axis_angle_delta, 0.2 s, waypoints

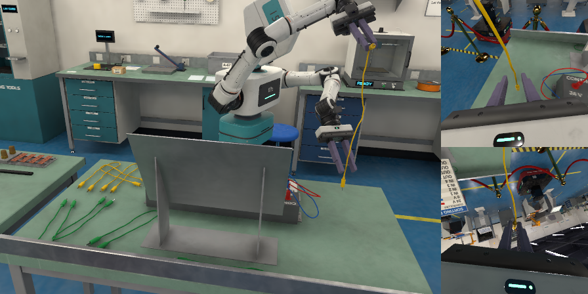R 587 -267 603, 61 -65 -45, 79 46 41, 12. L 579 -228 175, 57 -51 -64, -66 -75 0, 39. Base. Camera 832 -1416 725, -51 77 -39, 83 56 3

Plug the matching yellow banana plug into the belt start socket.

right position: 0.0 0.0 0.0; gripper: 0.0
left position: -0.4 -0.3 -0.3
